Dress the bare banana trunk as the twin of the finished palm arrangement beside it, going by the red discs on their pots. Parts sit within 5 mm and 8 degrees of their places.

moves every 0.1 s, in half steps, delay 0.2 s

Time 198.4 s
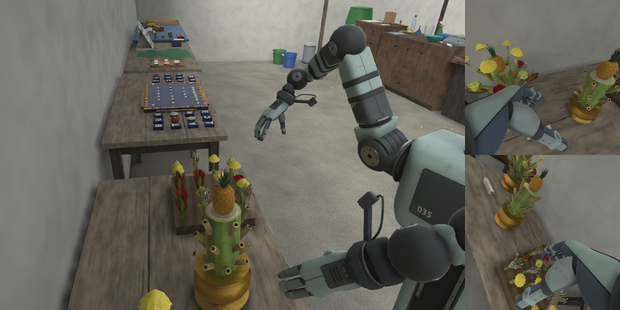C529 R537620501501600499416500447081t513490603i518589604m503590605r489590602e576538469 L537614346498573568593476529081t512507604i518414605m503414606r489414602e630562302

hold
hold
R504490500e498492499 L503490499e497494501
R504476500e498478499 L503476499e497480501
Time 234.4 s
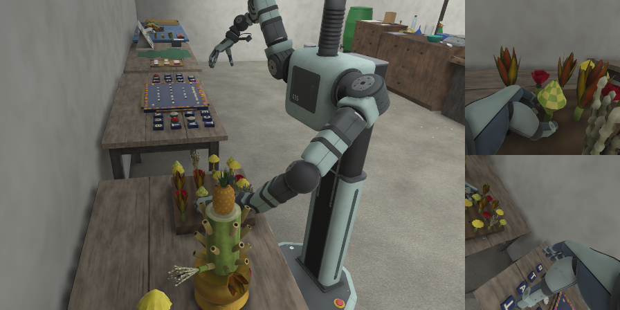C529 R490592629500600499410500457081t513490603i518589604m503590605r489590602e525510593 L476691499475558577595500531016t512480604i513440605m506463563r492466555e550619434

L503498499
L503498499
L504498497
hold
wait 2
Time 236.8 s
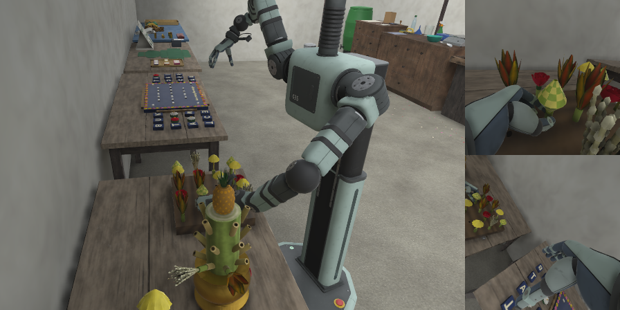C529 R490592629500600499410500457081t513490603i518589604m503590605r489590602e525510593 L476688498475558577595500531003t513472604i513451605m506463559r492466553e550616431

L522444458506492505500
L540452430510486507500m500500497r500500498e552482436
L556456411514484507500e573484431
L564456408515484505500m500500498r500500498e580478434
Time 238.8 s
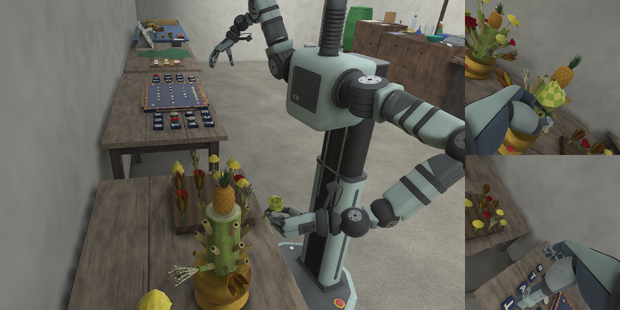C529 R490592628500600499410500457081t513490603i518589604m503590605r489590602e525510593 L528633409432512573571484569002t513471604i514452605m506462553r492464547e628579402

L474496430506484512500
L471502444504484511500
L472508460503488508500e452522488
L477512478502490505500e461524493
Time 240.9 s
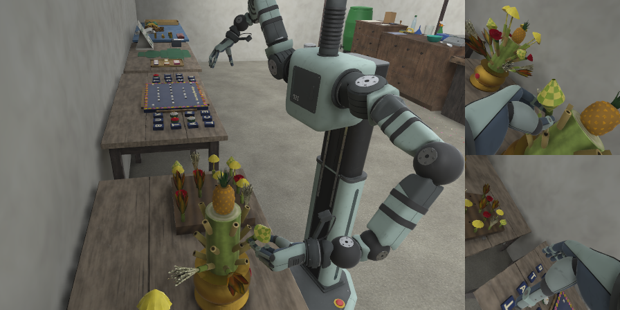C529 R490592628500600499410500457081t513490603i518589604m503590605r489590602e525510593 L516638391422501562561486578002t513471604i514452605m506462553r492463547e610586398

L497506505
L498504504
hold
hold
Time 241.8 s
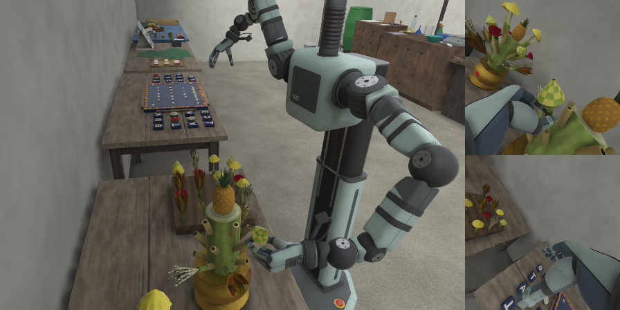C529 R490592628500600499410500457081t513490603i518589604m503590605r489590602e525510593 L515640392422501562561487578002t513471604i514452605m506462553r492463547e607588398

L489520515t502494498i500506498
L493514510t501498499i500502499
Lt500501500i500499500
L501502503
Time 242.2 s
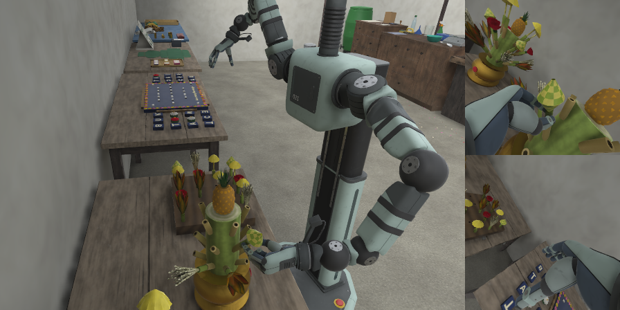C529 R490592628500600499410500457081t513490603i518589604m503590605r489590602e525510593 L513644395422501562561487578002t514471604i514452605m506462553r492463547e603591398

Lt499501500i500499500
Lt499501500i500499500
Lt499503500i500497500
Lt499507500i499492500m500501502r500501502
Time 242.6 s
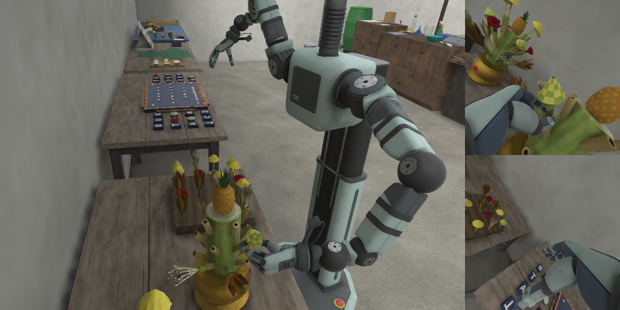C529 R490592628500600499410500457081t513490603i518589604m503590605r489590602e525510593 L513645395422501562561486578005t514473604i514450605m506462553r492463547e603592398

Lt499508500i499491500m500501505r500501504
Lt500505500r500501504
Lm500500505r500501505
L504498500t500501500m499500505r500501504
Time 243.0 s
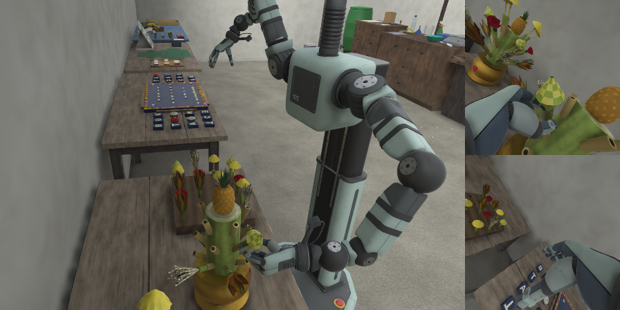C529 R490592628500600499410500457081t513490603i518589604m503590605r489590602e525510593 L513645395422501562561486578016t513480604i513442605m506463556r492465550e603592398

L519498489r500501504
L535500477498500499500m500501503r500501502
L552504480495502496500m500500501
L557510496493504492500m500500501
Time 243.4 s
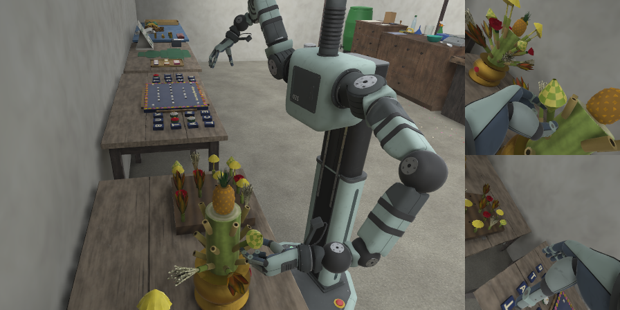C529 R490592628500600499410500457081t513490603i518589604m503590605r489590602e525510593 L516645393422502562561487578017t513481604i513440605m505463561r492466555e605591398

L549520541489510486500
L538530582485514480500m500500501
L528536609482520478500
L518540615483524481500
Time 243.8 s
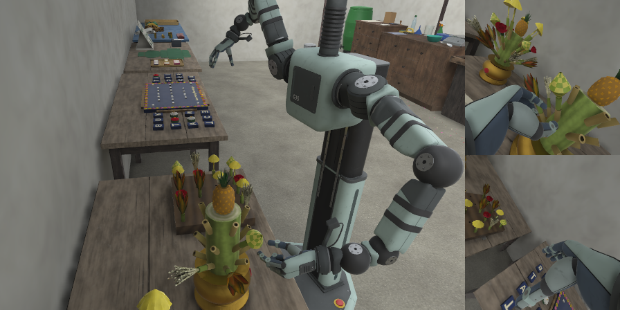C529 R490592628500600499410500457081t513490603i518589604m503590605r489590602e525510593 L527650400427515566565486575017t513481604i513440605m505463562r492466555e613586398

L509542617483528485500
L502542616479532488500
L495542617478536490500e462516495
L489542617477538491500e451522496
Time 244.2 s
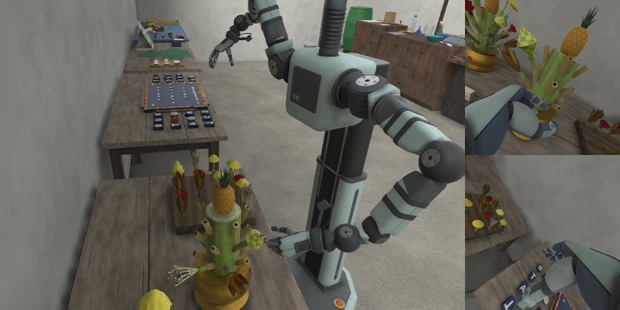C529 R490592628500600499410500457081t513490603i518589604m503590605r489590602e525510593 L530659426444533576577487562017t513481604i513440605m505463562r492466555e611586398

L482540618476538495500
L476538619473538496500
L472540615470538497500
L468538613468536498500
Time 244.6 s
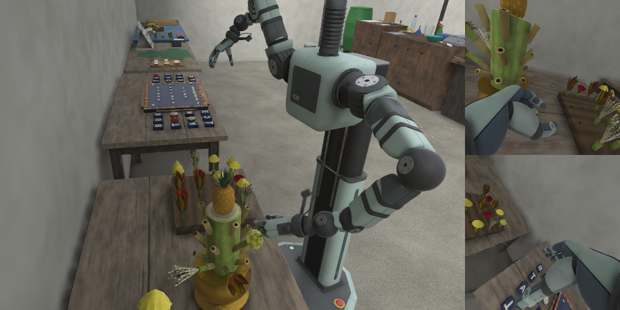C529 R490592628500600499410500457081t513490603i518589604m503590605r489590602e525510593 L527669452469549581591493540017t513481604i513440605m505463562r492466555e597592398

L469538607467532500500
L472538600469526501500e409534532
L479540585476518500500e426536535
L485542573483514499500e439540540
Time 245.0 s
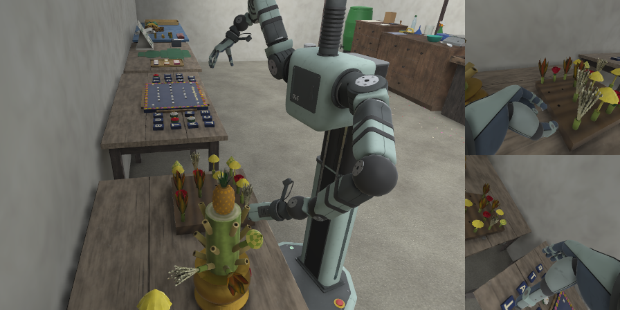C529 R490592628501600499410500457081t513490603i518589604m503590605r489590602e525510593 L520679475488568572599499517017t513481604i513440605m505463562r492466555e576598403

L492542554491506500500e459540536
L496538540
L500530529
L499522520500500500500
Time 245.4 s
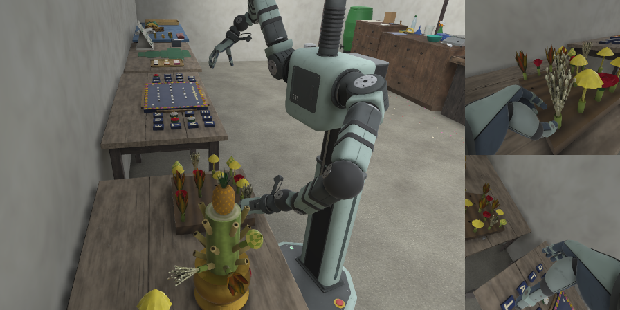C529 R490592629500600499410500457081t513490603i518589604m503590605r489590602e525510593 L518689488493574567599500511017t513481604i513440605m505463562r492466555e566607411

hold
L501502503
hold
hold
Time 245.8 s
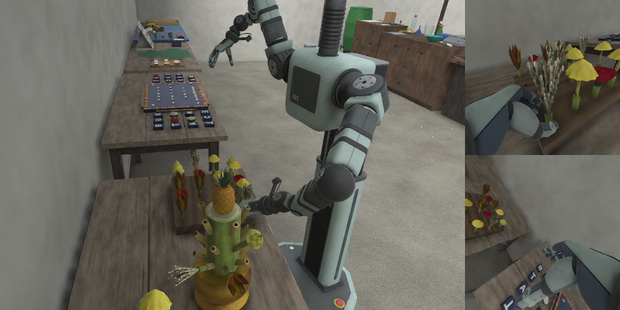C529 R490592628500600499410500457081t513490603i518589604m503590605r489590602e525510593 L518691490493574567599500511017t513481604i513440605m505463562r492466555e565610413

hold
hold
L504498497
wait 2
L501500498
hold
Lt500499500i500502500
L504498500i500501500
Lt500495499i500506499m500500499r500500499
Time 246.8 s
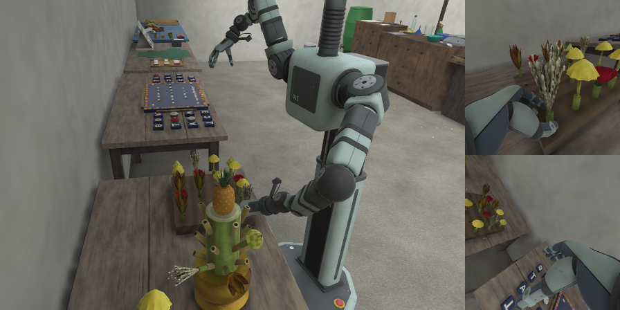C529 R490592628500600499410500457081t513490603i518589604m503590605r489590602e525510593 L518691490493574567599500511017t513481604i513440605m505463562r492466555e565610413

Lt500499500i500501500m500500501r500500501
Lt500497500i500504500m500500501
Lt500498501i500503501m500500501r500500501
Li500504500
Lt500496500i500505500
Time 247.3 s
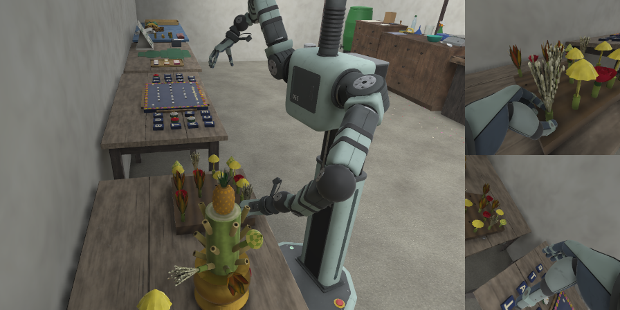C529 R490592628500600499410500457081t513490603i518589604m503590605r489590602e525510593 L518691490493574567599500511012t513478604i513444605m505464563r492466556e565610413

Lt500495500i500506500
Li500506500
Lt500496500i501506500
Lt500498499i501504499m500500499
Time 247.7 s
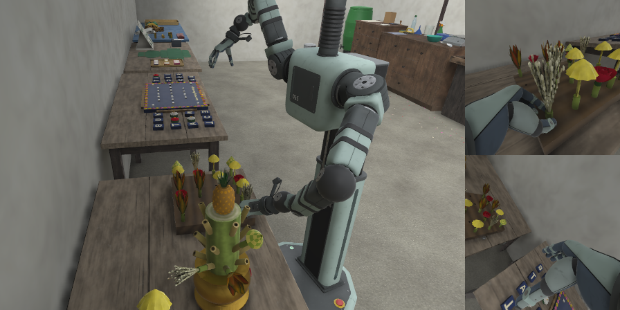C529 R490592628500600499410500457081t513490603i518589604m503590605r489590602e525510593 L518691490493574567599500511005t513474605i513449606m505464563r492466556e565610413

Lt500493498i501507497m500500498r500500498
Lt501489496i502510495m500500497
L502496501i501509496r500500497
L502482501t501489497i501510497m500500497
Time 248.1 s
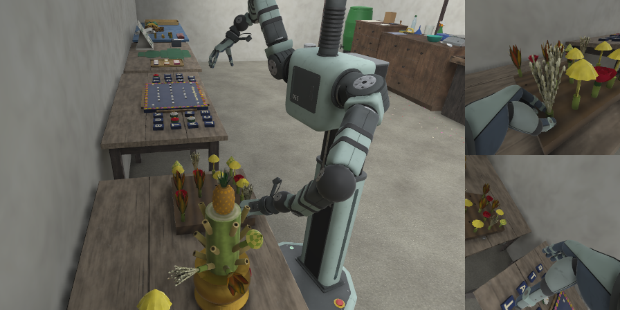C529 R490592629500600499410500457081t513490603i518589604m503590605r489590602e525510593 L518691490493574567599500511004t513474605i514452605m505463562r492466555e565610413

L503464499i501510497m500500497r500500498
L503446493502496501500r500500498
L505440480506492501500m500500497r500500498
L511452450518482500500
